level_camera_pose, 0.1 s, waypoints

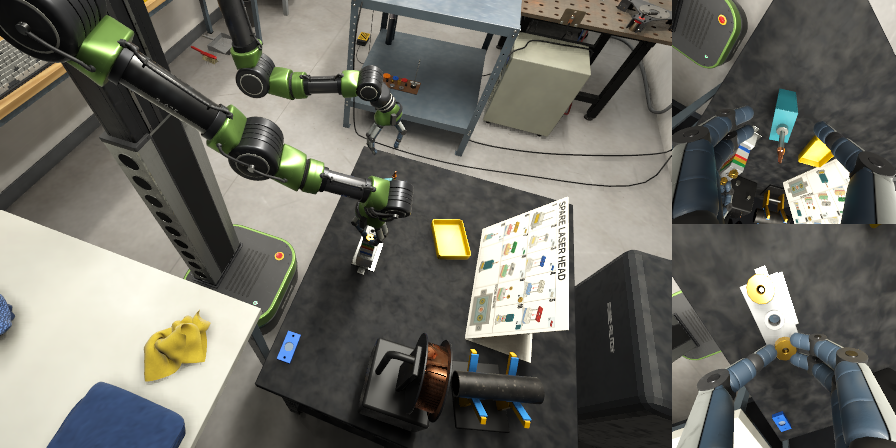R 132 891 556, 9 100 -2, 82 -8 -57, 13, tips 0 -16 143, 12 15 145, -12 13 145. L 197 838 884, 4 98 -20, 95 3 30, 66, tips 0 42 145, 12 -41 147, -12 -41 147. Base. Camera 1054, 3 83 56, 100 -4 0
R533723389509600498582492443013t500500500i500500500m500500500 L549710471504598480595503530066t500500500i500500500m500500500 B500500500

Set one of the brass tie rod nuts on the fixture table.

R533723389509600501596491528000t500529484i500478490m500480490 L546700479500600500592500539066i500499500m500499500
